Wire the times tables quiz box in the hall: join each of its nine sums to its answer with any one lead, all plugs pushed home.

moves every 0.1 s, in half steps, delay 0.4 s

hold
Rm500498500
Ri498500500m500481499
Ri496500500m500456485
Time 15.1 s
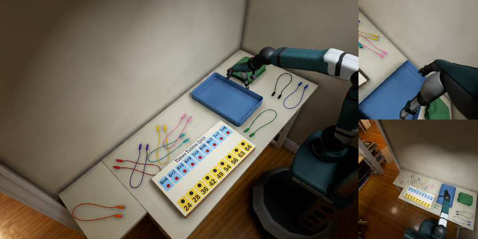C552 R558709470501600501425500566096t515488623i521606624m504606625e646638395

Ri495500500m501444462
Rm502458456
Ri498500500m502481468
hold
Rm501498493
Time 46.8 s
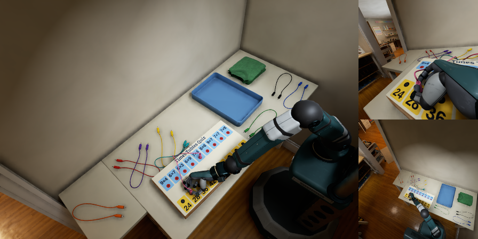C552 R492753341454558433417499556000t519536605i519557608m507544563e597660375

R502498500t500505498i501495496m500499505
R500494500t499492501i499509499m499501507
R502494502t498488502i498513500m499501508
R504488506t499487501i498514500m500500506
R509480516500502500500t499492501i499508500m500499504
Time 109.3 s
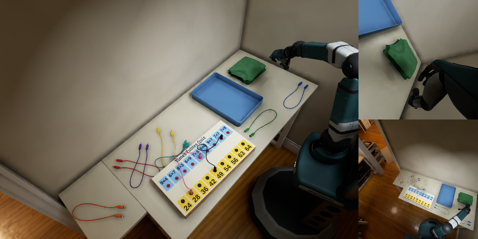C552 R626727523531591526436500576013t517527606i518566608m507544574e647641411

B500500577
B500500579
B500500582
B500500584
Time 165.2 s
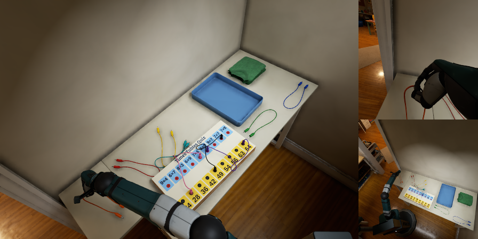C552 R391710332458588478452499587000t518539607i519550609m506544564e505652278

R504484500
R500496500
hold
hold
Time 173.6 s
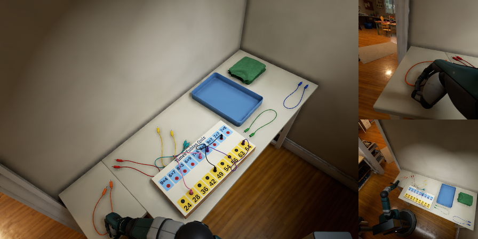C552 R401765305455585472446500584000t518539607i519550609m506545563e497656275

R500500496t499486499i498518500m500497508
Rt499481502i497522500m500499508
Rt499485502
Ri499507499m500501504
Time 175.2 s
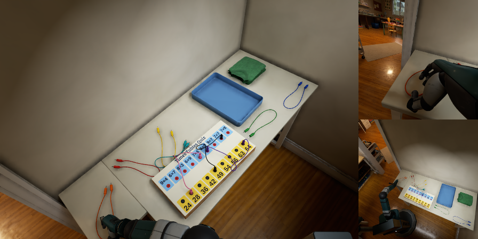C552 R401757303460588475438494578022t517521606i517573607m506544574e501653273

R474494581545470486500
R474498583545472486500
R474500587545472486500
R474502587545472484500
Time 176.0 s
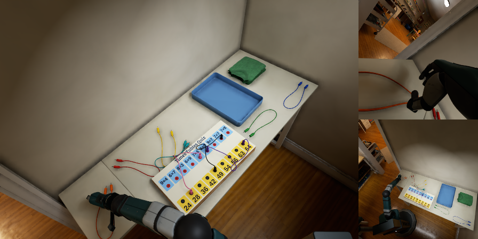C552 R392751335482595526407475528022t517521606i517573607m506544574e496659281

R486516549545470482500
R490518536541472482500
R495516522531480487500i500497500
R500514510520488493500t500501500
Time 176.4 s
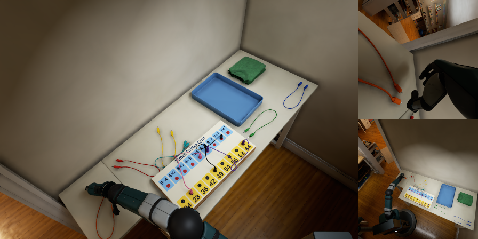C552 R387752353486584553401484499022t517521606i517573607m506544574e491668288

R500508504510494496500t500502500
R500504500t500499500i500498500
Rt501503498i501495498m500500497
Rt501500500i500499500m500500499
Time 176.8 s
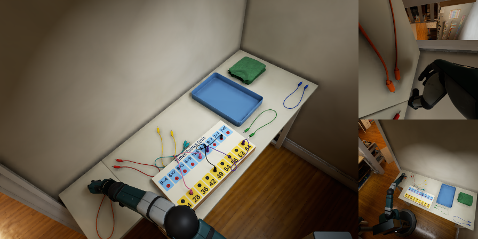C552 R385755360484569571402498479015t517526606i517567607m506544574e487674291

R500498498498500500500m500500501
R503486484494502498500t500500501m500500502
R503478470488502497500i500501501
R504502466486504497500
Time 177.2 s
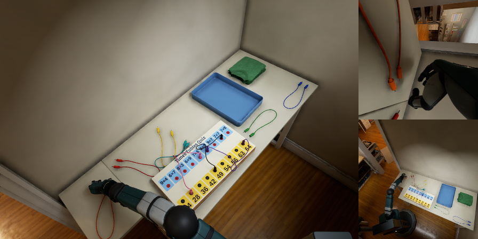C552 R385756360483567572403500477011t517528605i518564607m506544573e487674291

R503534472488504497500
R501532484492502498500
R500512494
hold
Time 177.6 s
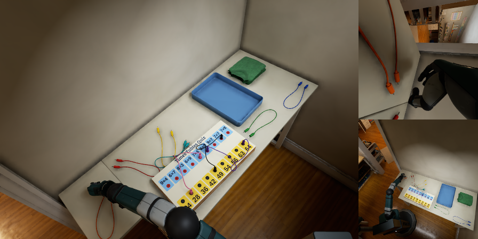C552 R386753356485571569402500479012t518528606i518566608m506544574e488672290

hold
R500488500492506500500
R500476502480514499500
R500478502468522496500
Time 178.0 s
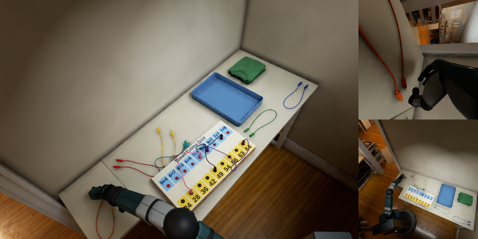C552 R386759353487574565402500480012t518528606i518566608m506544574e487673289

R498492500462528496500
R498512500468526496500
R500524502480518497500
R500520502490510500500
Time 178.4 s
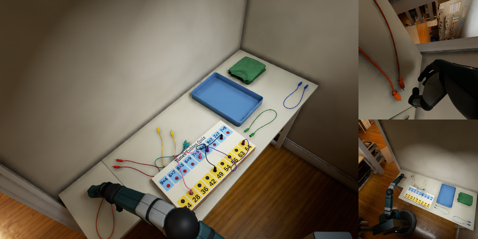C552 R386756353492581558401499487012t518528606i518566608m506544574e488672289

hold
R500500500500500500500
hold
R500502500500500500500
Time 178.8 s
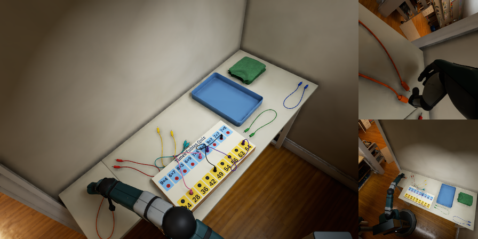C552 R387759353502591541400500504012t518528606i518566608m506544574e485676291

R500512500496506500500
R500524500490510502500
R500534500488514501500
R502540500486514501500t500504500i500496500
R502534500492510500500t500504499i500496498m500500499
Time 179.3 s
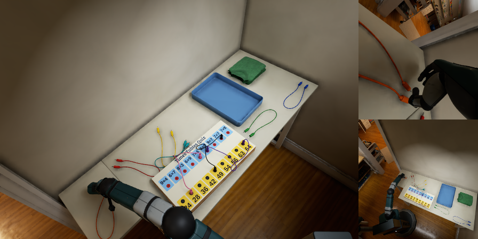C552 R387760352502592540400500505012t518528606i518566608m506544574e485677292

R500522500t500503500i500496500m499500500
R500508500t500504498i501496498m500500499
R500502500t500501501i500499501m500500501
R500500500506494500500t500502499i500496499m500500499
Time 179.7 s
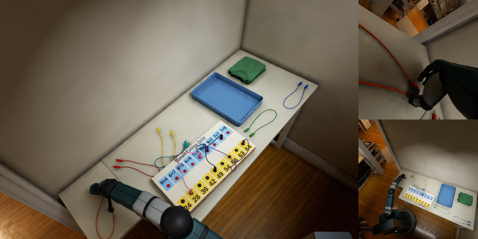C552 R387768352505595531401500515009t518530606i518564608m506544574e483681293

R500500500514486501500t500498501i500501501m500500501
R500498498524476499500t500499500
R500500498532468500500t500499501m500500501
R500500498538466502500
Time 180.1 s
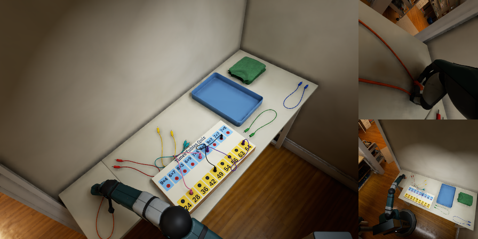C552 R387769352505595531401500515004t518533606i518561607m506544574e483683294

R500500498538470504500
R500502498530478503500
R500508500522486503500t500505500i500495500
R500510500
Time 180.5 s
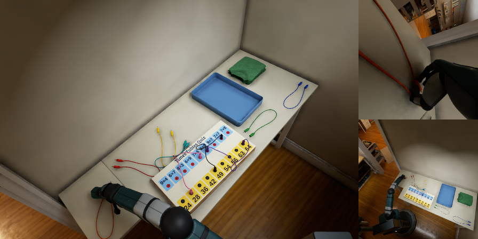C552 R387769353497587550400500495005t518532606i518561608m506543574e483680292

R500512500502498500500i500495500
Rt501502498i501497498m500500499
R502510500t502510494i502491494m500500497
R502502500t503516490i503485490
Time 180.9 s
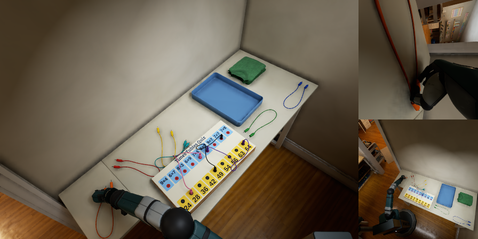C552 R386769353486574565402499480003t517534606i518560608m506543574e484678291

R502490500t503518489i503484490m500500497
R502474500m500500497
R500462500500500500500t502514492i501487493m500500497
R500464500t501510495i500490495m500500497
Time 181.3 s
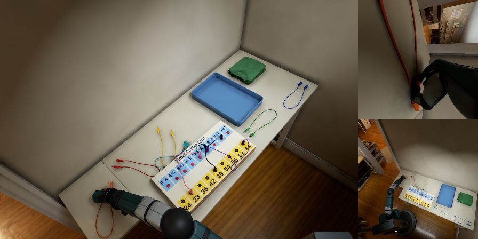C552 R386769353486574566402499480001t517535606i518559607m506544573e484678291

R500474500t501508496i500492496m500500497
R500486502m500500497
Rm500500497
hold
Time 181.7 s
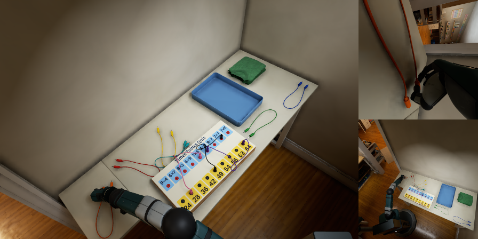C552 R386763353486574566402500480001t517535606i520559607m506544569e486675290

Rm500501497
R502500498
R506494498496506504500
R512486499488512507500
